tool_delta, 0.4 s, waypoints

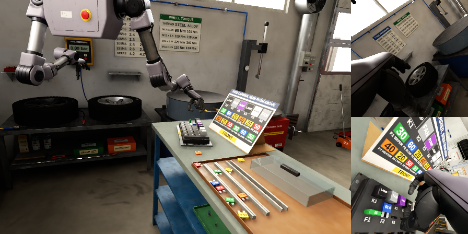R 148 377 1341, -10 89 -45, 96 -4 -28, 19, tips 15 23 108, 23 70 109, 5 44 74, -11 40 66, -27 38 59. L -617 198 1541, 0 88 48, -25 46 -85, 96, tips 15 12 123, 26 -105 124, 5 -106 125, -16 -106 122, -40 -102 103. Base. Camera 508, 2 29 96, 100 -5 0

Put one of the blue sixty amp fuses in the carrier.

R504479512512525557501t500500500i500500500m500500500r500500500l500500500 L500500500 B500500500
